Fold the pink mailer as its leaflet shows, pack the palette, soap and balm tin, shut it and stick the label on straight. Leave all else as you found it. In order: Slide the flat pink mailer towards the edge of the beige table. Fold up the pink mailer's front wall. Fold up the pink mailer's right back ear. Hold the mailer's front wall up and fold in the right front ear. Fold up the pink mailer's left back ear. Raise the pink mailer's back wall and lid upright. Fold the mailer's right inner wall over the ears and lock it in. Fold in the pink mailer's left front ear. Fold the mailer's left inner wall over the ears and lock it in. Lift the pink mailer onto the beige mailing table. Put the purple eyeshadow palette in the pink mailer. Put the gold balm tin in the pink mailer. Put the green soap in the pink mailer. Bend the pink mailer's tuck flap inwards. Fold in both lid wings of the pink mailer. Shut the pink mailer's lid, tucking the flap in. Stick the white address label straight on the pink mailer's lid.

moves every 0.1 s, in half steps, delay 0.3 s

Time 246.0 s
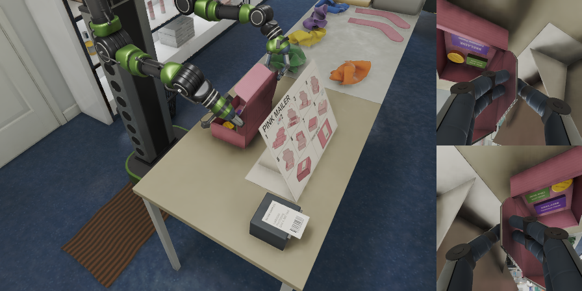C547 R510664430547583532441502581004t500488646i512508647m488510648e405617480 L549664493492582444599498483004t500511646i512493647m488488647e464617575

R485500521513538506500i500480488 L474500504500462516500
R486500524513544506500t500527483 L472500502498458516500t500471481
R488500526513546504500 L471500498498456514500
R490500528514546502500 L471500496498454514500
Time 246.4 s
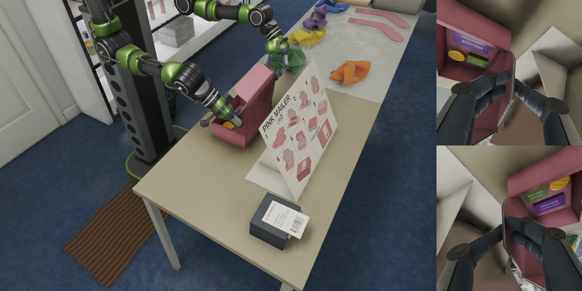C547 R509664431547583532446498584000t500492644i512504645m488509646e405617481 L548664494492582444599502490000t500506644i512495645m488490646e463617575

R494500527514546502500 L473500494496454513500
R496500527512546500500 L472500492496454511500
R500500528512546500500 L474500488494454511500
R500500528512546498500 L474498486493454509500t500472482i500524486
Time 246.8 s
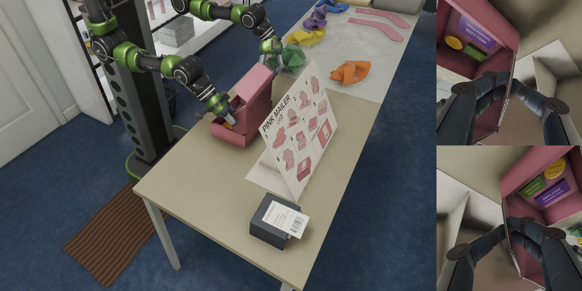C547 R507664434551582525470490595000t500492644i512504645m488507646e400617484 L544664494499582442598511514000t500506644i512494645m488491646e459617578

R502500528512546498500 L476498486493454509500
R504498528510546496500i500478487m500476487 L477498483493454507500
R506498525508546497500 L479500483495454507500
R508498525506546497500 L481500483495454505500
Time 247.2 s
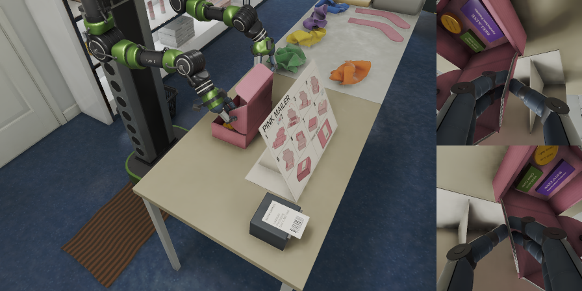C547 R506664438557581516496483598000t500492643i512505645m488507646e397617486 L540664493510581442590518540000t500506644i512493646m488492646e457617579

R510498523506546497500 L483498482494456503500
R508500523503544495500 L483500482492458501500t500473483i500526485
R501506522498532486500 L480504489489468494500
R491512522492520477500t500525485i500476486 L475512498483478484500
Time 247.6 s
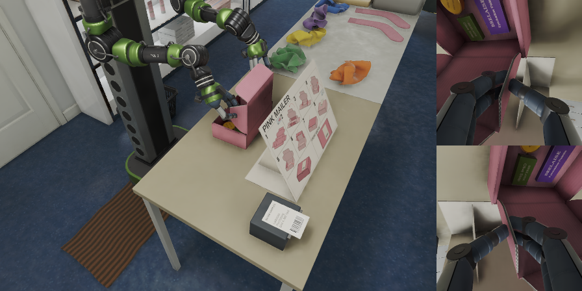C547 R507664442560580504522478595000t500493643i512506645m488506646e396617486 L537664491523579444575523562000t500506644i512493646m488492646e458617579

R479520521485508470500 L471520509480492473500
R473524520480500465500 L468524515479498467500
R471526521476496463500 L468526517478504463500
R472528518476494463500 L470528517476504461500t500473484i500527484
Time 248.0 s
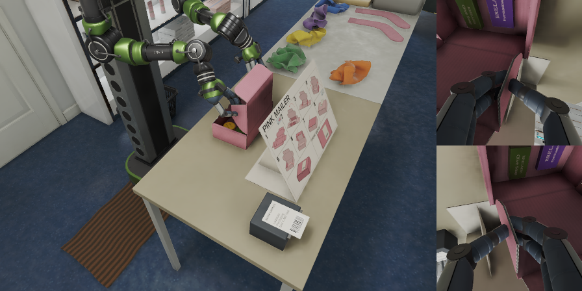C547 R507665445566574489541476588000t500493643i512506645m488506646e392617487 L535665489538574445561524575000t500506644i512493646m488492646e457617581

R472528518476494463500 L470530517476506461500
R474532516476494463500 L472532516478506463500
R476534516476494463500 L474534516478506463500
R478534516476494465500 L476536514480506463500
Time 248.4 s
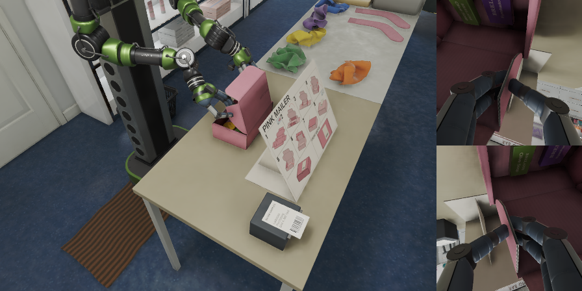C547 R503669447578560482536480591000t500493643i512506645m488506646e383616488 L531668492551560438565521573000t500506644i512493646m488492646e453617589

R478536514476494465500 L478536514480506463500
R479536511477494467500t500524486i500475485m500476486 L480538513482508464500
R483538509477494469500 L484540513483506466500
R485536508478494473500 L485538510483506468500
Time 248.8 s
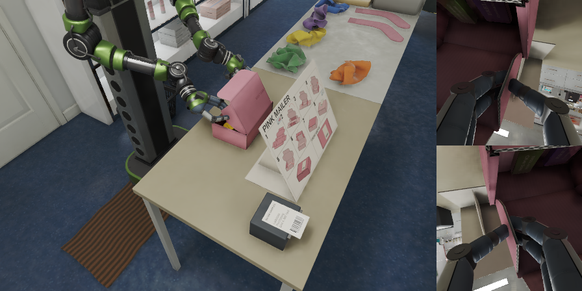C547 R499674449590537477530487595000t500493643i512506645m488506646e376614487 L527674494561537430571514569000t500506644i512493646m488492647e452616595

R491526507485496480500 L489526506488504478500
L492514503t500474485i500527483
hold
hold
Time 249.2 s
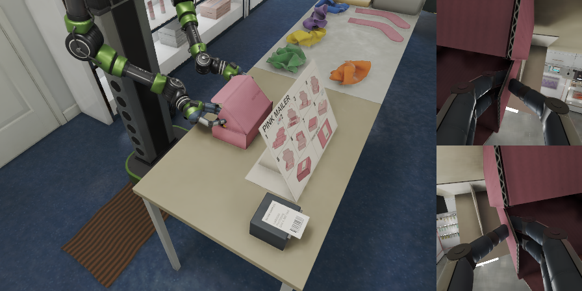C547 R496680450595520476526494596000t500493643i512506645m488506646e380615487 L525679496564519425575507566000t500506644i512493646m488492647e454616592

R498498502
Rt500518491i500480489m500482490
R498498500t500506497i500493497m500494497
R498498500498498500500t500499500i500501500m500501500 L498500500
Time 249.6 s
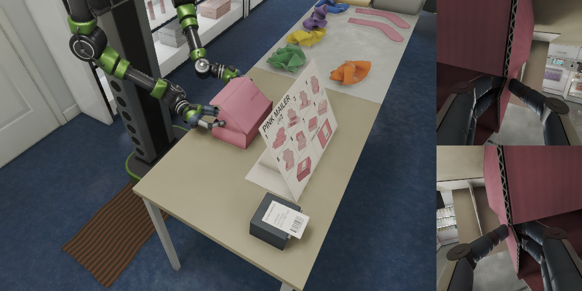C547 R496681451596514476524495597000t500493643i512506645m488506646e382616486 L524681496564514424576505565000t500506644i512493646m488492646e455617590

R496496499496498503500t500498500i500502500m500502500 Li500528482m500524486
R496496499496498503500t500498500i500503500m500503500 L498498502
R492494499496498503500t500497500i500504500m500504500
R488494502496498503500t500486501i500514500m500515500
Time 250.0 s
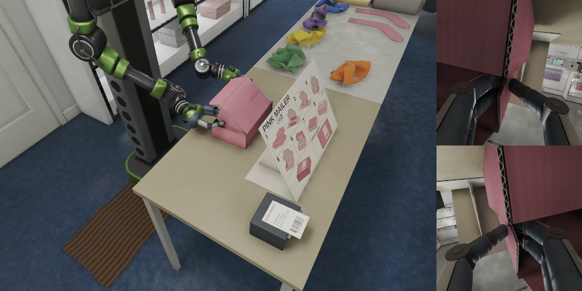C547 R496681451596514477524496597000t500491644i512507646m488507647e382616486 L524681496564514424576505565000t500506644i512493646m488492646e455617590

R475490508493500507500t500477502i500521501m500522500 L498498502
R462486514491500509500t500477502i500523501m500523500 Lt500475486
R452484518490502512500t500486501
R448484518490502512500i500509500
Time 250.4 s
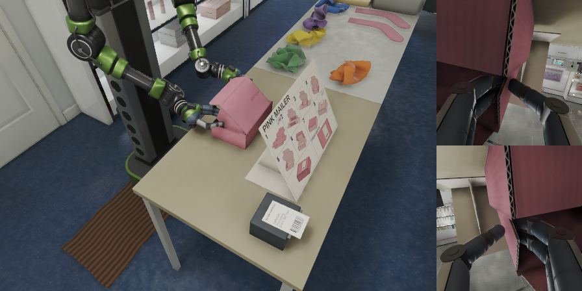C547 R494680451596515478523499597017t500482644i512516646m488516647e380615487 L524681497564514424576505565000t500506644i512493646m488492646e455617590

R445486511490502514500t500498500
R441488499490500514500
R434492480488498516500t500499500
R431490470487498518500
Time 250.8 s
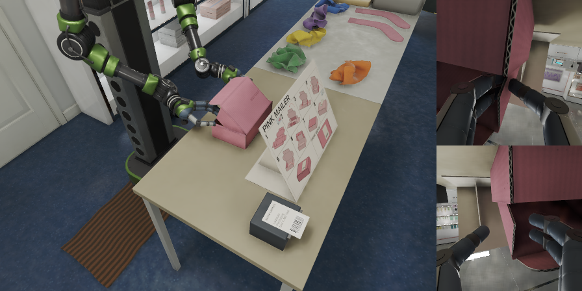C547 R487678453595521476524506597054t500464646i512535647m488535647e372613486 L524681497564514424576505565000t500506644i512493646m488492646e455616590

R441466485485494531500 Li500529481
R459438512482490543500
R485420535482482555500
R505420546483474559500
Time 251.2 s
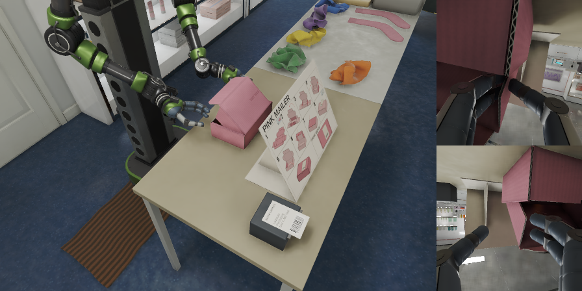C547 R476677450592529475522515597055t500463646i512536647m488535647e363610488 L524681497564514424576505565000t500506644i512493646m488492646e455616590

R523430547483466561500
R538442547483462561500
R554456546485458559500
R564466547485456559500
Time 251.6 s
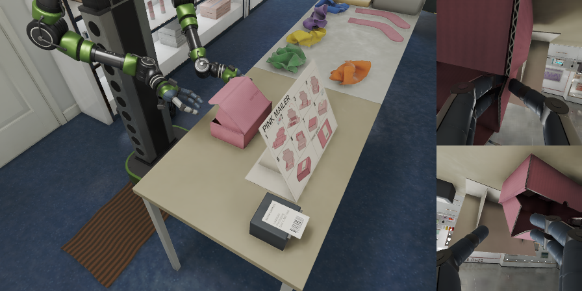C547 R473664456580557482501530596055t500463646i512536647m488536647e350603487 L524681497564514424576505565000t500506644i512493646m488492646e455616590

R568472546487454559500
R570476544489454558500 Lt500476486i500529480m500525485
R571480542491452558500
R571484540493452558500
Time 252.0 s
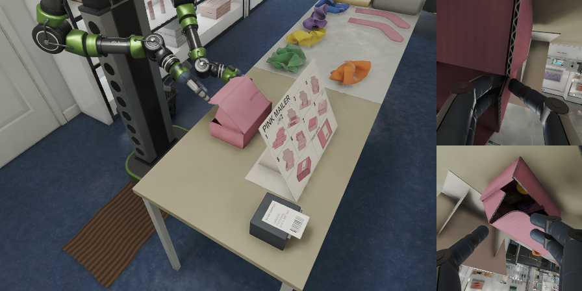C547 R482658463562578491472533590055t500463646i512536647m488536647e355606486 L524681497564514424576505565000t500506644i512493646m488492646e455616590

R567488540495450559500
R565496539497452559500
R560506537499452561500
R554516534501456557500
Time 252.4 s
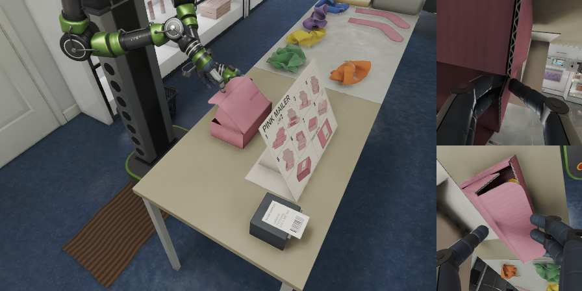C547 R493655470534594500439522576055t500463646i512536647m488536647e375614485 L524681497564514424576505565000t500506644i512493646m488492646e455616590

R540522522502468540500
R524526508
R512526498501494506500 Lt500476487i500530480
R509526493
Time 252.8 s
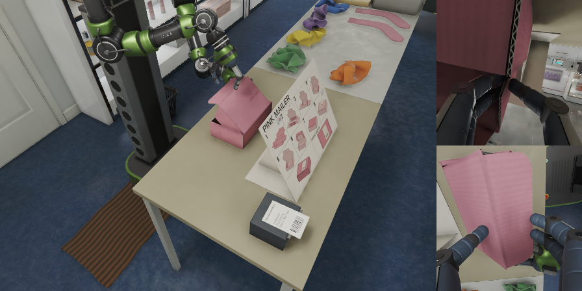C547 R503657477499600504418497557055t500463646i512536647m488536647e401617485 L524681497564514424576505565000t500506644i512493646m488492646e455616590

R509526493500500500500
R509526493
hold
R502508498
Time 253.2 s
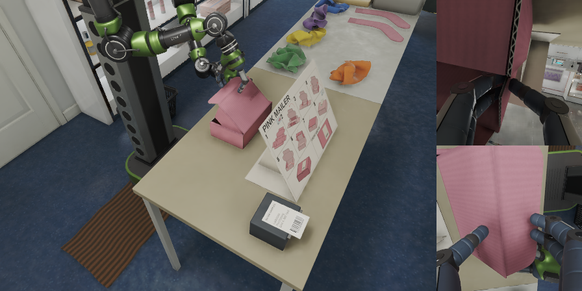C547 R505662477493600504415492553055t500463646i512536647m488536647e409617485 L524681497564514424576505565000t500506644i512493646m488492646e454616590

hold
hold
hold
L498500502500504498500t500488494i500516491m500513493
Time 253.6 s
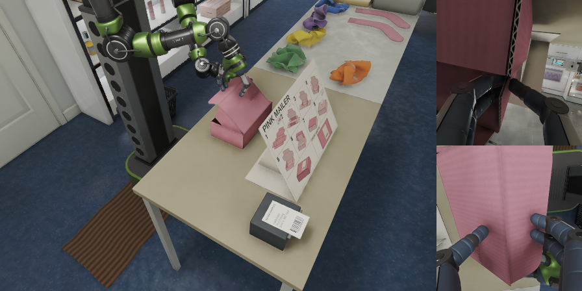C547 R507664476493600504415492553056t500463646i512536647m488536647e410617485 L524681497564514424576505565000t500506644i512493646m488492646e454616590

L496500503500506498500t500501500i500501500m500501500
L497500505501508496500t500501500i500499500m500499500
L495500505503508495500t500503500i500498500m500498500
L493500509503508495500t500503499i500497499m500497499
L488496514506506497500t500508500i500492499m500492499
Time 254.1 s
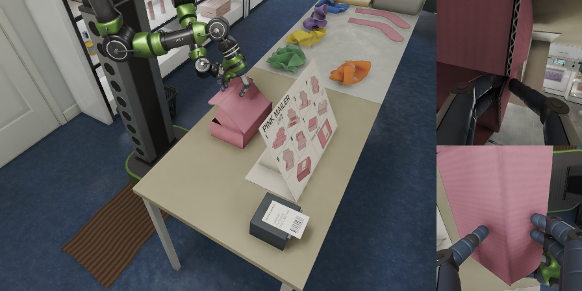C547 R507664476493600504415492553056t500463646i512536647m488536647e410617485 L524681497563514423577504564000t500507644i512492646m488491647e454616591

L479492521508504497500t500510501i500489500m500491500
L470488529512500496500m500493500
L465486536513498494500t500505501i500496501
L466486540515498494500m500499500
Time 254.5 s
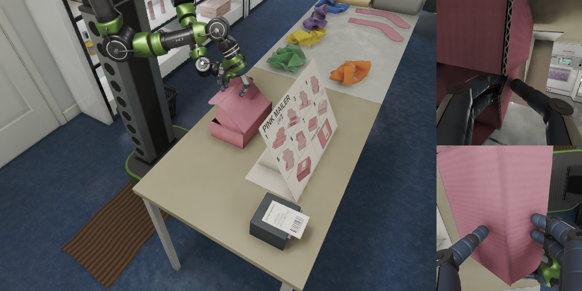C547 R507664476493600504415492553056t500463646i512536647m488536647e410617485 L523681498560514421580501560007t500511644i512488646m488488646e453616592

L473486545517498495500i500501500
L480488554517500495500
L492492566518500497500
L505496572520500501500
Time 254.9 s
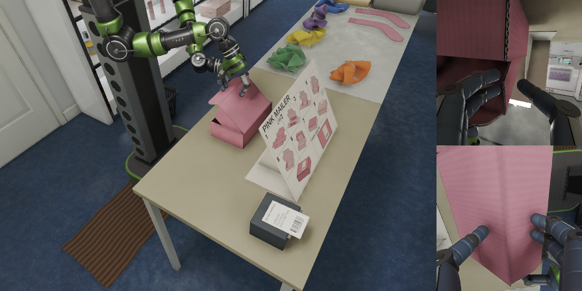C547 R507664476493600504415492553056t500463646i512536647m488536647e410617485 L518679503560518422579495560022t500519645i512480647m488481646e452615600

L536494547523490517500
L564490508526480534500
L591488472526472553500
L602488450528474562500
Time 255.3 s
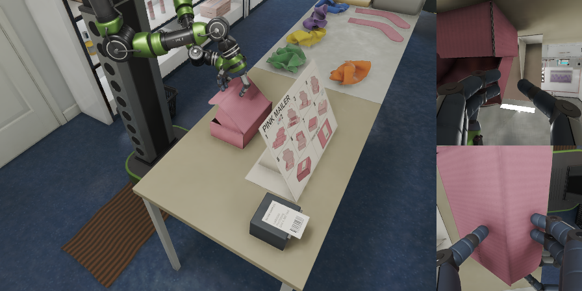C547 R507664476493600504415492553056t500463646i512536647m488536647e410617485 L517678514561526425579487560022t500520645i512480647m488481646e449612609

L604488437525480569500
L602488430523488571500
L593492421518496574500
L584498412514504577500
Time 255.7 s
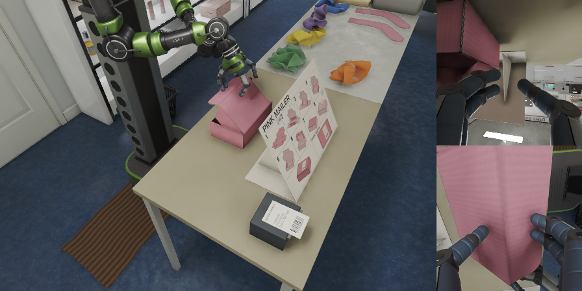C547 R507664476493600504415492553056t500463646i512536647m488536647e410617485 L530677513560552439573497569022t500520646i512480646m488481646e444613603

L570504404508510578500
L557510400506512578500
L542522404504514576500
L529532411501514573500
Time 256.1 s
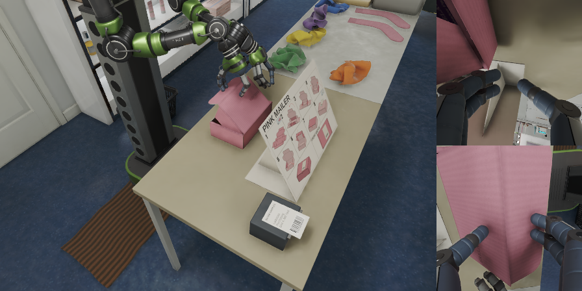C547 R507664476493600504415492553056t500463646i512536647m488536647e410617485 L546677501535578449566519573022t500520646i512480646m488481646e458617579

L515538425498512563500
L503538441496510553500
L495540454497508543500
Ri500498499 L481538467498506529500
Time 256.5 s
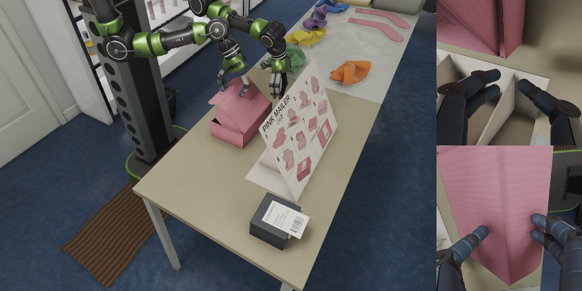C547 R507665476493600504415492553056t500463646i512537647m488536647e409617485 L554681484493586450557545569022t500520646i512480646m488481646e484611556

Ri500499500 L464534477
L449534486501502506500
L446532488
L460524492
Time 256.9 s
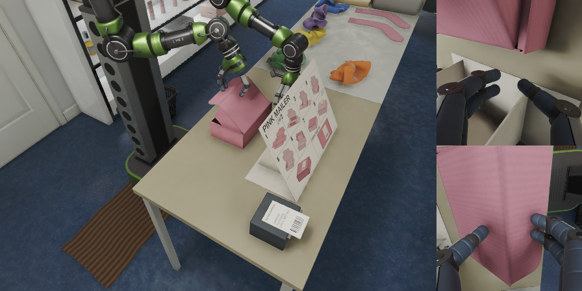C547 R507665476493600504415492553056t500463646i512536647m488536647e409617485 L554688474467579449546561565022t500520646i512480646m488481646e503598542

L477512495
hold
hold
hold
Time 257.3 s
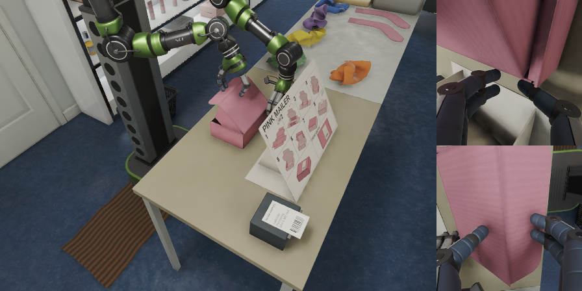C547 R506664476493600504415492553056t500463646i512536647m488536647e409617485 L546693472465579449545562565022t500520646i512480646m488481646e501598540

R496506503493504491500 L498498498
R494514503487506482500 L499498496
R493522505484508474500
R494524503484506472500
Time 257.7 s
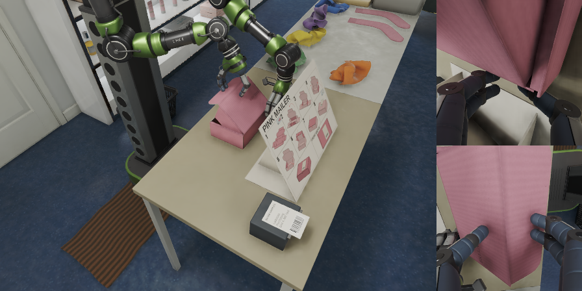C547 R507665476493600504415492553056t500463646i512536647m488536647e409617485 L545694472465579449545562565022t500520646i512480646m488481646e501598540

R496526501484504476500
R502528498485502480500
R505528495489500483500
R507528495492500487500
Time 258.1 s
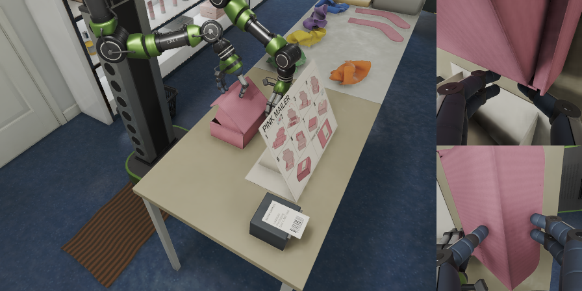C547 R506667476505600496417506556056t500463646i512536647m488536647e403617485 L546694471465579449545562565022t500520646i512480646m488481646e501597539

R504528497490500485500
R498528500487500482500
R491530505484500478500
R485530508484500478500
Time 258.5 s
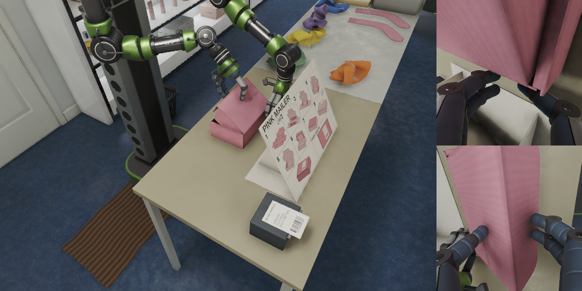C547 R507672475515598489419519556056t500463646i512536647m488536647e398617485 L546694471465579449545562565022t500520646i512480646m488481646e501597539

R483528509484500476500i500500499
R483526511484500478500t500500499
R489520508489500483500
hold
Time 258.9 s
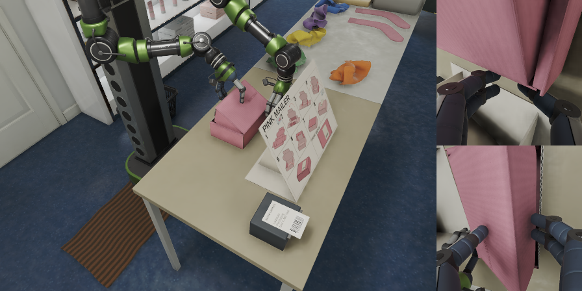C547 R507676476526595482422532554057t500463646i512536647m488536647e394617484 L545694471465579449545562565022t500520646i512480646m488481646e501597539

Rt500505500i500498501m500497500
Rt500507500i500496501m500496500
hold
Ri500496500m500496500
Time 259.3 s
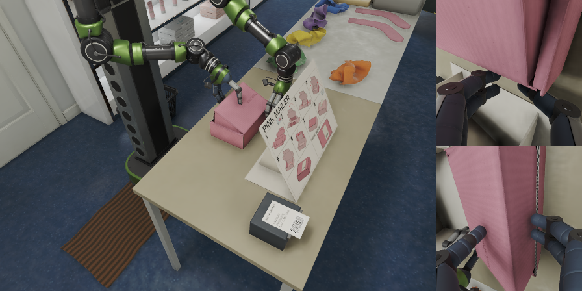C547 R505679477536590476426543551059t500460645i512536646m488536647e390617483 L546694471465579449545562565022t500520646i512480646m488481646e501597539

hold
hold
R494498501505500509500
R492494503513500520500
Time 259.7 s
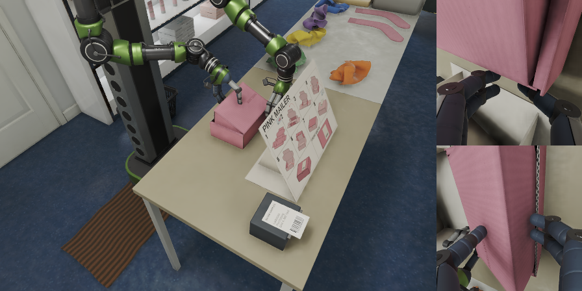C547 R505679477536590475426543551057t500461645i512535647m488535647e390617483 L546694471465579449545562565022t500520646i512480646m488481646e501597539

R491492505518500528500t500505499i500498499m500498499
R491494505521500531500i500499500
R489498506521500531500t500504500i500501500
R491504505521500531500t500503500i500503500m500503500
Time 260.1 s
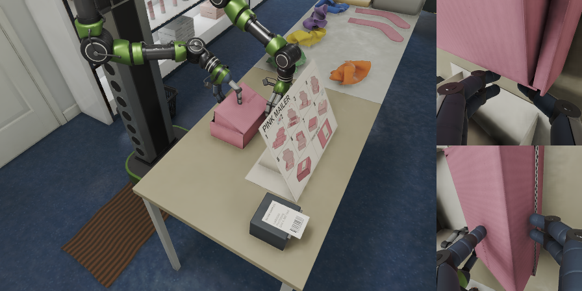C547 R505679477532592478424539552056t500461646i512534647m488534647e390617483 L546694471465579449545562565022t500520646i512480646m488481646e501597539

R491508505519500529500t500504500i500503500
R493510505513500520500t500506500
Rt500507500
Rt500509500
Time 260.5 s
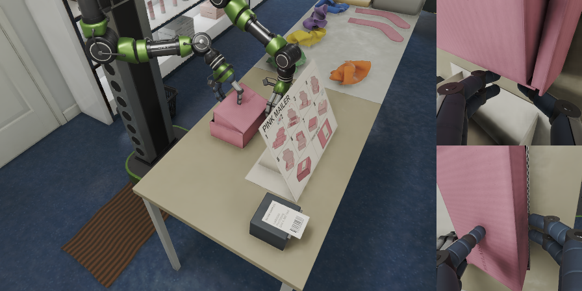C547 R504678478517598489419520556058t500459645i512534646m488533646e395617484 L546694471465579449545562565022t500520646i512480646m488481646e501597539

Rt500510500
R498498502500500500500t500511500
Rt500511500
Rt500511499
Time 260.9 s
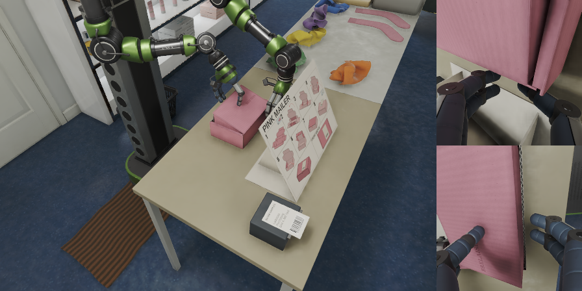C547 R503678478509599494418511557061t500458645i512536646m488535646e398617485 L546694471465579449545562565022t500520646i512480646m488481646e501597539

R496502501t500508499
hold
hold
R492504501498500500500t500505499
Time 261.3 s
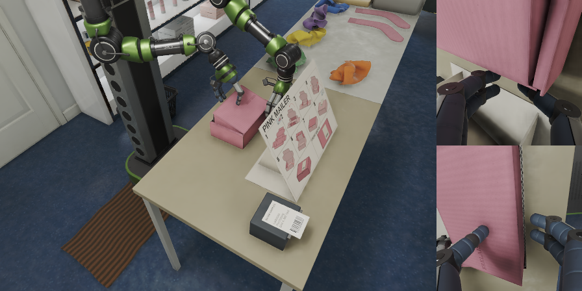C547 R504678478510599494418512557054t500465646i512536646m488535646e398617485 L546694471465579449545562565022t500520646i512480646m488481646e501597539

R490506502500500500500
R488510504505500507500t500504500 L498498502
R488516504511500517500t500503500
R490522504513500520500
R492526503511500519500
R492528503t500503500
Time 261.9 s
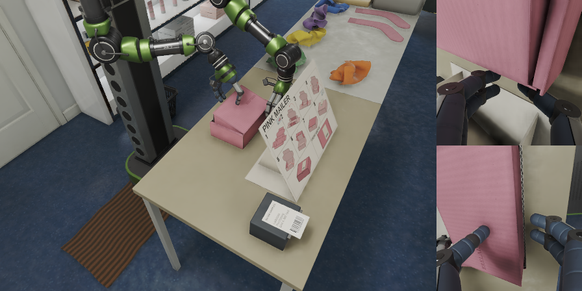C547 R503678478510599494418512556054t500465645i512536646m488535646e397617485 L546694471465579449545562565022t500520646i512480646m488481646e501597539

R492528503
R494520503
Rt500502500
Rt500501500
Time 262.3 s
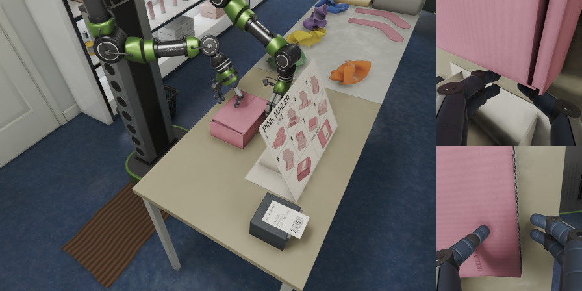C547 R502682479501600499418501557054t500465645i512536646m488535646e401617485 L546694471465579449545562565022t500520646i512480646m488481646e501597539

hold
hold
R496476501t500507500i500494500m500495500 L517472505t500504500i500497500m500496500
R496450499502504500500t500508500i500492500m500492500 L532448513
R494442485504522485500t500508498i500493499m500494499 L543432532i500497500
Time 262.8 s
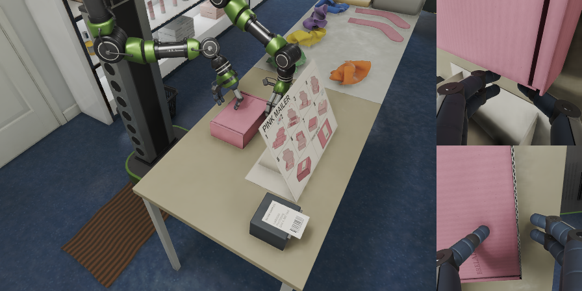C547 R502684479500600500418501557054t500465645i512536646m488535646e401617485 L546694471465579449545562565022t500520646i512480646m488481646e501597539

R489458471505546469500t500520494i500484497m500484497 L542434552
R483478458507564456500t500502501i500498501m500498501 L539440567
R482484452507570450500t500499502i500498501m500498501 L538442573
R482484450508570448500t500503500i500496500m500496500 L536444575
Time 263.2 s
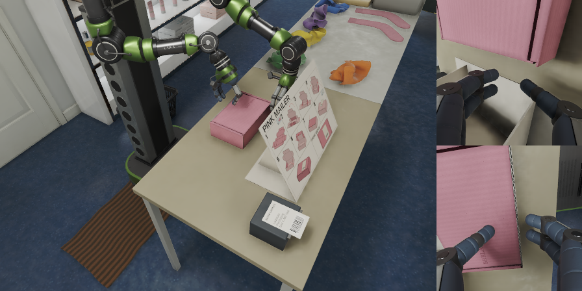C547 R502677478504600501421503562039t500473644i512529646m488529646e400617485 L551686474465579449545562565029t500523646i512478647m488477646e501599542

R484484450506570448500t500498501i500499501m500499501 L536446575
R484484452508570446500t500497501 L534448578
R484486452506570446500i500502501m500502501 L533452580
R482486452506570446500i500501500 L529454583
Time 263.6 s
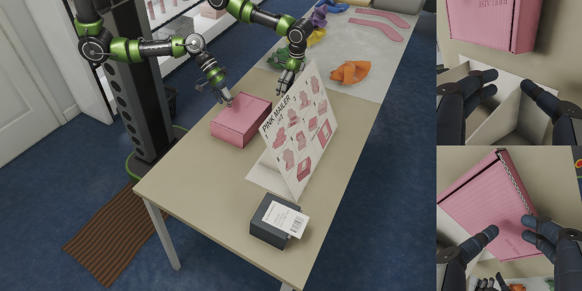C547 R499674470532595498455517588026t500480644i512522646m488522646e389617485 L558676486465579449545562565030t500524646i512477647m488477647e499603550

R484486452506570446500 L525456585
R484484452506570444500 L524458587
R484486450505570443500 L524458587
R484486452503568443500 L526458587
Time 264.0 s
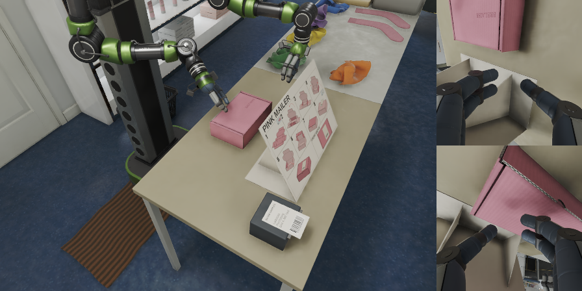C547 R497671460558579481506520598032t500475646i512524647m488524647e380615484 L564667501465579449545562565030t500524646i512477647m488477647e499606558

R484486452504568445500 L523460581
R487486453502568445500 L515472558
R487486453501570443500
R487486453499570443500
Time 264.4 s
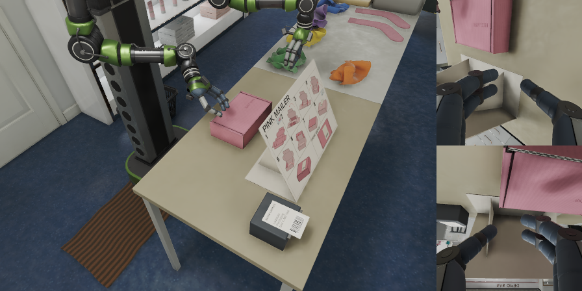C547 R495669452568561460544510589032t500475646i512524647m488524647e381615484 L568661514465579449545562565030t500524646i512477647m488477647e499607562

R486486452499568443500 L498498500
R486486452500568445500 L498498500
R486486452500568445500
R488486451500570445500
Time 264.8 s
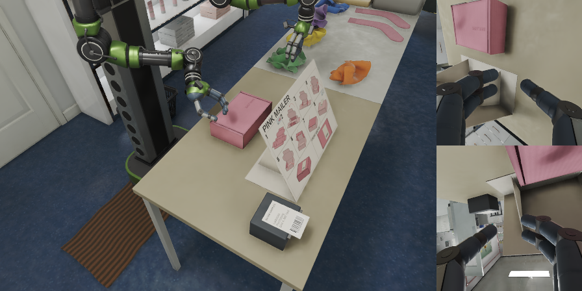C547 R493666443563540433575489565032t500475646i512524647m488524647e387617484 L569659520465579449545562565030t500524646i512477647m488477647e499607564

R488486451498570446500
R490486451496572448500
R490484451496572448500
R490484451496572448500
